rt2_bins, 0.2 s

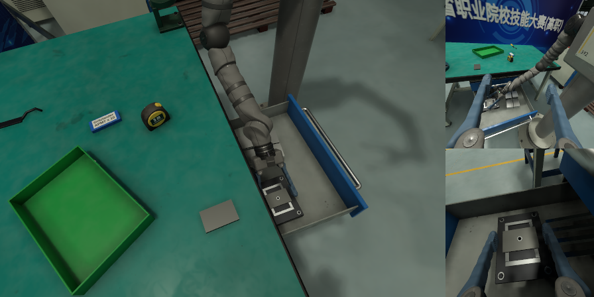R 591 -196 548, 75 15 -64, 19 -98 0, 101. L 445 123 1096, -22 -93 -30, -97 23 0, 124. Camera 850 -355 1351, -52 0 -85, 13 99 -8

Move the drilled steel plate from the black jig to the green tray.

0 128 128 128 128 128 128 130 128 128 128 128 128 128 0
